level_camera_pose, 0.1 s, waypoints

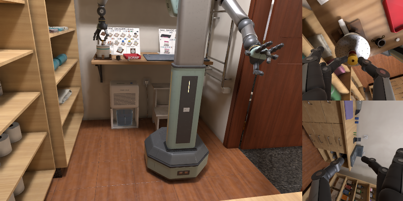R 502 175 891, -13 30 -95, 10 -95 -31, 44, tips 0 -31 145, 23 102 129, 0 30 147, -23 102 129. L -432 186 1947, 0 100 0, 94 0 -34, 23, tips 0 22 145, 23 -77 145, 0 -19 146, -23 -78 145. Base. Camera 1220, 1 37 93, 100 -4 0
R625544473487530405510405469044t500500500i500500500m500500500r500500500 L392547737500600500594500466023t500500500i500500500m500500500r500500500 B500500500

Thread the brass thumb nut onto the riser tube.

R626544473488531406510406468045t500499500m500500499r500499501 L392550737500600500594500465009t500491497m500515494 B500499500
